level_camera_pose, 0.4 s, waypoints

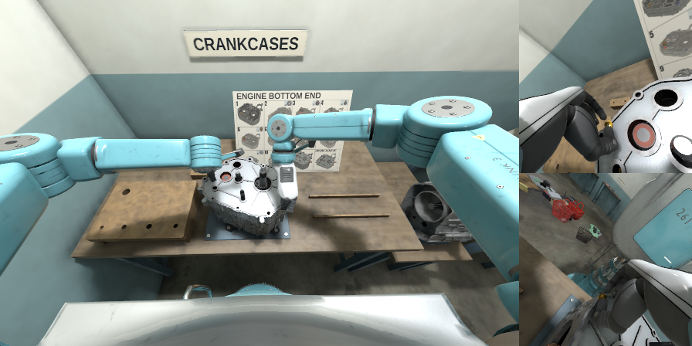R 79 472 253, 0 100 -1, 2 -1 -100, 7, tips 18 31 106, 18 62 107, 6 43 74. L -174 472 353, 1 100 0, 66 0 -75, 7, tips 17 -31 107, 18 -63 108, 7 -44 74. Base. Camera 654, 0 79 61, 100 0 0
R520618313500600499502499400007t500500500i500500500m500500500 L456618338501600500566500425007t500500500i500500500m500500500 B500500500

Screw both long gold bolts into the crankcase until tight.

R520618313500600500502500400002t500501500i501492500 L456618338501600500566500425003t501500500i501508500
